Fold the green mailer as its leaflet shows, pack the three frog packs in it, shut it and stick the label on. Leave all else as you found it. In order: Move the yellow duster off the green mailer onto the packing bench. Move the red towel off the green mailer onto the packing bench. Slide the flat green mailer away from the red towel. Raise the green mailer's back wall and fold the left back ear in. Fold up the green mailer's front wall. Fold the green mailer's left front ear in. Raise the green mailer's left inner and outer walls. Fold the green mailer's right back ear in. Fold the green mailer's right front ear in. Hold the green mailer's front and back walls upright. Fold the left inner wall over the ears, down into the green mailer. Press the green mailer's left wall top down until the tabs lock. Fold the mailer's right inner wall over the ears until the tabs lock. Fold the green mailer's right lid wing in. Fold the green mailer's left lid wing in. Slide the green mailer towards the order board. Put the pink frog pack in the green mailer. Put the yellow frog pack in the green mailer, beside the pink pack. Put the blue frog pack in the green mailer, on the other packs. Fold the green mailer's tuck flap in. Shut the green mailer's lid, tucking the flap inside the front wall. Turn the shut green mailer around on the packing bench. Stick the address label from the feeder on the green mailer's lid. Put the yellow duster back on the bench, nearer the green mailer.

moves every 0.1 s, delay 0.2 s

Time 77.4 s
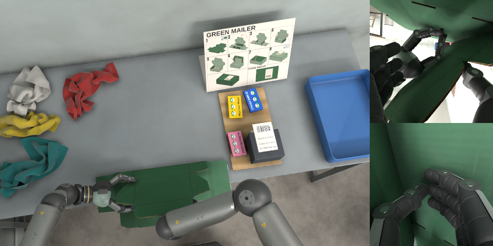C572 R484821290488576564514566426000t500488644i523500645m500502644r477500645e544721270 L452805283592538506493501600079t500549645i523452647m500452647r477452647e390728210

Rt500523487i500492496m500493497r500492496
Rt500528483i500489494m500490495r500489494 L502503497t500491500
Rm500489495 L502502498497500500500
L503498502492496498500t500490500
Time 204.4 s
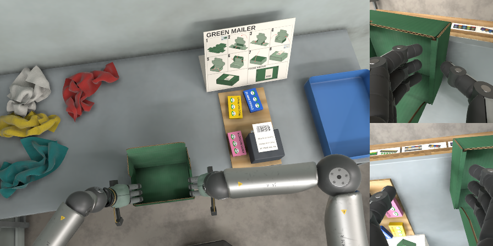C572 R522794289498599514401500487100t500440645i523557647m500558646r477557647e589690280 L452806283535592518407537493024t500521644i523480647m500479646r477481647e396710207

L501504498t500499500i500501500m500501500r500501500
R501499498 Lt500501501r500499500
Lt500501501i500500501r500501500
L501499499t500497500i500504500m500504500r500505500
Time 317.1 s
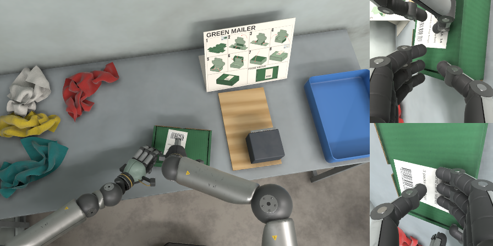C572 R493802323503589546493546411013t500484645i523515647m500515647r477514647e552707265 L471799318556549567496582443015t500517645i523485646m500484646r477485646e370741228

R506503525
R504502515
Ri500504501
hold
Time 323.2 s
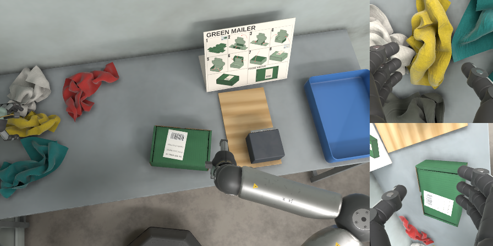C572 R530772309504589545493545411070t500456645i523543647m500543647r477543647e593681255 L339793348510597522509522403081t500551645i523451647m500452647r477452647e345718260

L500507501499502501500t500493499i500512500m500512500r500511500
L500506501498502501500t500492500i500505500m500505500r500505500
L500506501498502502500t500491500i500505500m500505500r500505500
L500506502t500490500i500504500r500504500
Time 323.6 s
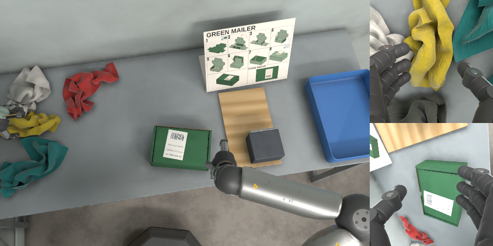C572 R530772309504589545493545411070t500456645i523543647m500543647r477543647e593681255 L339796349510597520505520402061t500545645i523465647m500466647r477465647e347719264

L499507501499501501500t500499500i500502500m500501500r500502500
L500507500498502501500t500495499i500505499m500505499r500505499
L500506501498502502500t500498500i500501500m500501500r500502500
L500506502499502502500t500495500r500501500
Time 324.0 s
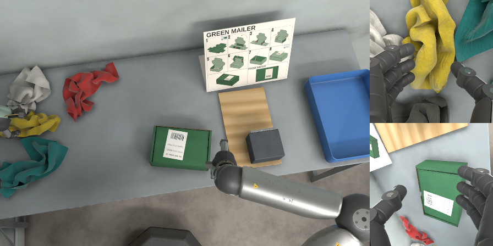C572 R530772309504589545493545411070t500456645i523543647m500543647r477543647e593681255 L338799350509598518503517402048t500536645i523470647m500470647r477469647e351719268

L500506501499502501500t500498500i500501500m500501500r500501500
L500507500498502501500t500493499i500504499m500503499r500503499
L501506501t500498500i500500499m500499500r500499500
L501506501499501501500i500499500r500499500e517499515
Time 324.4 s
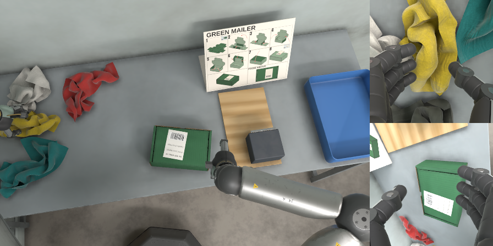C572 R530772309504589545493545411070t500456645i523543647m500543647r477543647e593681255 L337803351507599515499515401044t500533645i523471647m500472647r477471647e355720272

L500507500499502502500t500500501i500499501m500499501r500499501e519500516
L500509500t500499500e518504514
L501515498t500499500e516508511
L500517498e518511511
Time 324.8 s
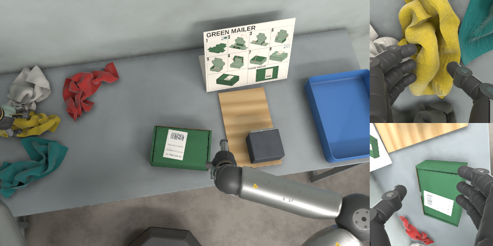C572 R530771309504589545493545411070t500456645i523543647m500543647r477543647e593681256 L337806353506599512497513401042t500531645i523472646m500471647r477472646e362720278

L500517499e518512510
L501516499
L501514499
L501509498
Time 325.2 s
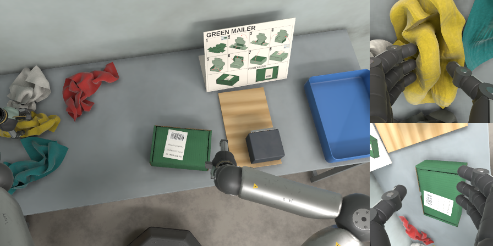C572 R530772309504589545493545411070t500456645i523543647m500543647r477543647e593681256 L336814353506599512496512401041t500530645i523472647m500472647r477472647e369724282

hold
hold
Lt500498500i500503500m500503500r500503500
Lt500495500i500506500m500506500r500506500
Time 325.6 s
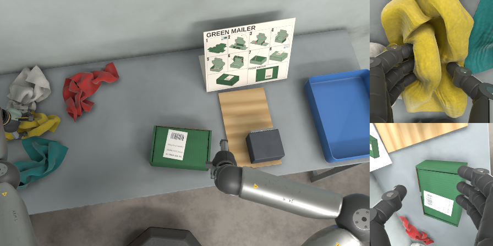C572 R530772309504589545493546411070t500456645i523543647m500543647r477543647e593681255 L336818353506599512496512401041t500530645i523472647m500472647r477472647e372727283

hold
Lt500495500i500506500m500506500r500506500
Lt500495500i500506500m500506500r500506500
Lt500495500i500506500m500506500r500506500
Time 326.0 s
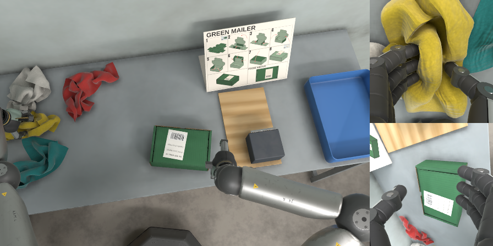C572 R530772309504589545493545411070t500456645i523543647m500543647r477543647e593681255 L336818353506599512496512401032t500526645i523477647m500477647r477477647e372727283

Lt500495500i500506500m500506500r500506500
Lt500495500i500506500m500506500r500506500
Lt500495500i500506500m500506500r500506500
Lt500495500i500506499m500506499r500506499
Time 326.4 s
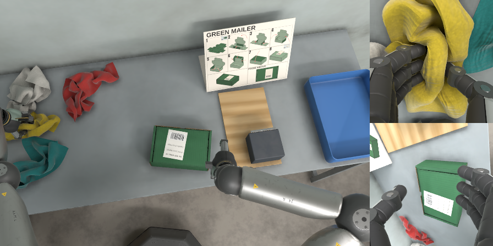C572 R530772309504589545493545411070t500456645i523543647m500543647r477543647e593681255 L336818353506599512496512401020t500521645i523484647m500484647r477483647e372727283

Lt500495500i500506499m500506499r500506499
Lt500495500i500506500m500506500r500506500
Lt500494500i500505500m500505500r500505500
Lt500494500i500505500m500506500r500506500
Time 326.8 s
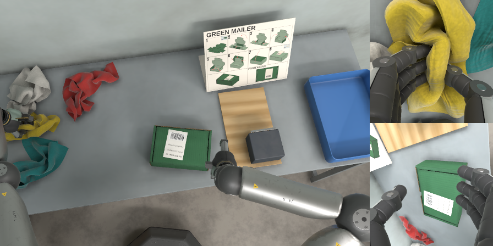C572 R530772309504589545493545411070t500456645i523543647m500543647r477543647e593681255 L336818353506599512496512401010t500517645i523490647m500489647r477489647e371727283

Lt500494499i500506499m500507499r500507499
Lt500498499i500506500m500508499r500507499
Lt500494498i500502499m500505498r500504498
Lt500489496i500503498m500507497r500506497
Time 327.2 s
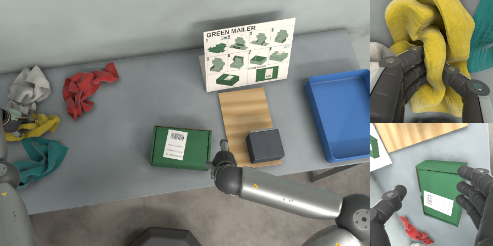C572 R530772309504589545493545411070t500456645i523543647m500543647r477543647e593681255 L336818354506599512496512401005t500514646i523495647m500492648r477493648e372727283

Lt500483493i500505496m500509495r500508496
Lt500483492i500506497m500510495
Lt500485493
Lm500510496
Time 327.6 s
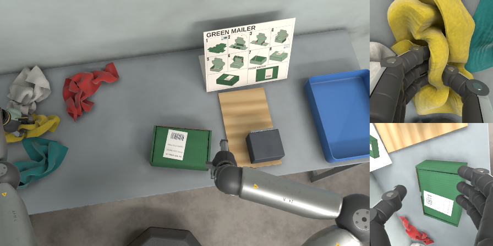C572 R530772309504589545493545411070t500456645i523543647m500543647r477543647e593681255 L336818353506599512496513401001t500512645i523499645m500493648r477497646e371727283

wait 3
L502491497e493493497
L503483497e482485492
L503478496500500500500e480483491
L503476495e483484491
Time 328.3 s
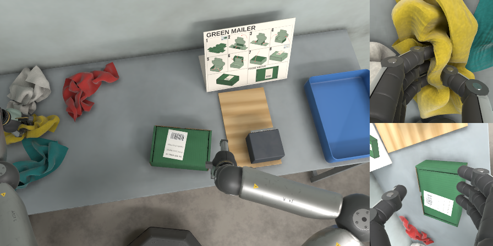C572 R530772309504589545493545411070t500456645i523543647m500543647r477543647e593681255 L336817353506599512496512401001t500511645i523500645m500493648r477497646e370725283

L504468496502499499500
L504462495504498498500
L503457494506498497500
L504461494506499497500
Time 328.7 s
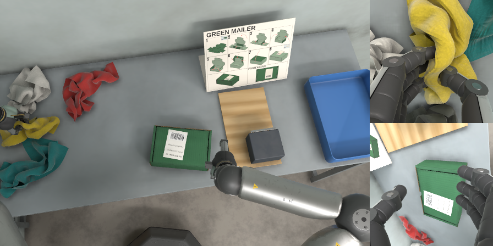C572 R530772309504589545493545411070t500456645i523543647m500543647r477543647e593681255 L337807353506599513497513401000t500510644i523502644m500492648r477500645e359717276

L503476496
L502491499
hold
hold
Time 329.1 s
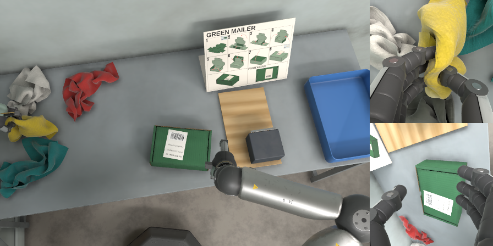C572 R530771309504589545493546411070t500456645i523543647m500543647r477543647e593681255 L338792351509597521500521402000t500510644i523502644m500492648r477500645e348711265

hold
hold
hold
hold
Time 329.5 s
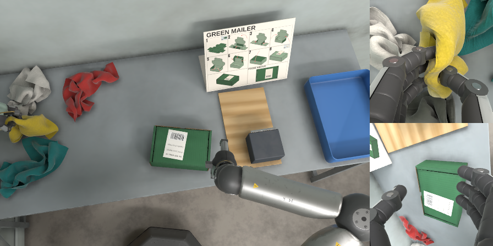C572 R530772309504589545493545411070t500456645i523543647m500543647r477543647e593681255 L338792352509598520499520402000t500510644i523502644m500492648r477500645e348711266

hold
hold
hold
hold
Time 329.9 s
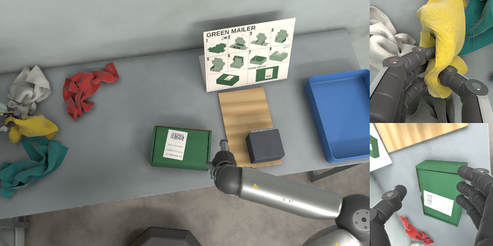C572 R530772309504589545493545411070t500456645i523543647m500543647r477543647e593681255 L338792351509598520499520402000t500510644i523502644m500492648r477500645e348711266

hold
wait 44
L504482497503499499500
L507465496506499498500
L507457494507499497500
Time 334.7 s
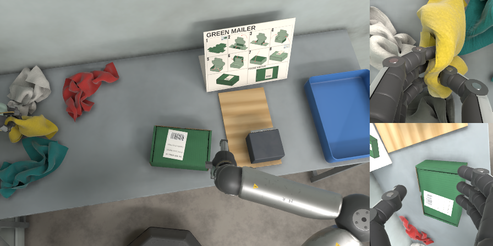C572 R530772309504589545493545411070t500456645i523543647m500543647r477543647e593681255 L338792351509598520499520402000t500510644i523502644m500492648r477500645e348711266

L507458495506499497500
L507458496506499497500e492488486
L510462496506500497500e492487485
L523475493505499497500e491492483
